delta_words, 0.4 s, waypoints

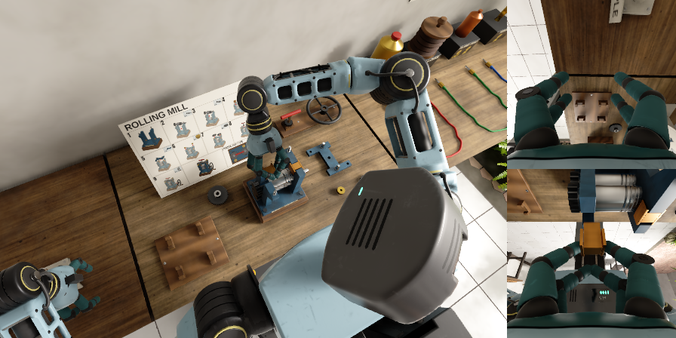R 71 648 275, 26 83 -50, 89 -1 46, 24, tips 18 -19 130, 19 21 131, -19 4 125, -19 -6 125. L -387 715 -5, 0 100 0, -44 0 90, 61, tips 19 39 131, 19 -39 131, -19 -39 131, -19 39 131. Base. Camera 915, 3 91 40, 100 -4 0

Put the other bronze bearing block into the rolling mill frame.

R left 4 down 1 near 3 cw 1 close 14t500531484i502452464m500473478r500528478 L right 0 tipaway 0 open 1t500500500i500500500m500500499r500500500 B500500500
